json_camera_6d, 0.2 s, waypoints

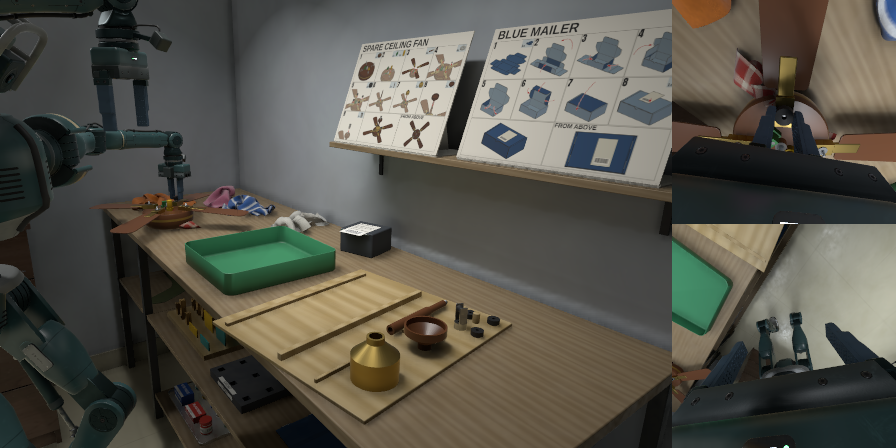R -371 -181 853, -1 96 27, -6 26 -96, 110. L -599 -106 1806, 0 97 26, 95 9 -30, 24. Base. Camera 477, 1 -96 -26
{"right": {"position": [-0.371, -0.181, 0.853], "rotation": [0.998, 0.023, -0.060, -0.064, 0.265, -0.962], "gripper": 0.110}, "left": {"position": [-0.599, -0.106, 1.806], "rotation": [0.312, -0.248, 0.917, 0.950, 0.085, -0.300], "gripper": 0.024}, "base": [0.000, 0.000, 0.000]}

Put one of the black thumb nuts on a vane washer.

{"right": {"position": [-0.370, -0.181, 0.854], "rotation": [0.998, 0.024, -0.060, -0.064, 0.264, -0.962], "gripper": 0.110}, "left": {"position": [-0.599, -0.105, 1.807], "rotation": [0.326, -0.247, 0.912, 0.945, 0.090, -0.314], "gripper": 0.000}, "base": [0.000, 0.000, 0.000]}
